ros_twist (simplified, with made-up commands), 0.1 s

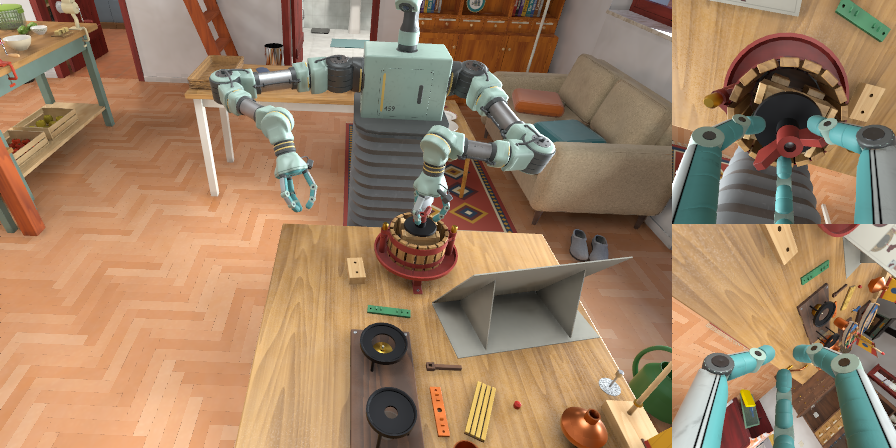R 491 -298 260, 55 32 -77, 66 39 64, 24, tips 0 -20 146, 17 10 146, -17 10 147. L 425 67 198, 3 0 -100, 78 -63 2, 54, tips 0 36 143, 27 -16 146, -32 -18 147. Base. Camera 1450 -179 940, -79 -2 -61, -4 100 3

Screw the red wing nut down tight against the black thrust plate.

right_twist: {linear: {x: 0.000, y: 0.000, z: 0.000}, angular: {x: 0.00, y: 0.00, z: 0.00}}
right_gripper: {position: 0.024}
right_thumb: {thumb_x: 0.000, thumb_y: 0.000, thumb_z: 0.000}
right_index: {index_x: 0.000, index_y: 0.000, index_z: 0.000}
right_middle: {middle_x: 0.000, middle_y: 0.000, middle_z: 0.000}
left_twist: {linear: {x: -0.004, y: 0.002, z: 0.130}, angular: {x: -0.02, y: -0.06, z: 0.02}}
left_gripper: {position: 0.058}
left_thumb: {thumb_x: 0.000, thumb_y: -0.007, thumb_z: 0.009}
left_index: {index_x: 0.000, index_y: 0.000, index_z: 0.000}
left_middle: {middle_x: 0.000, middle_y: 0.000, middle_z: 0.000}
cmd_vel: {linear: {x: 0.000, y: 0.000}, angular: {z: 0.00}}
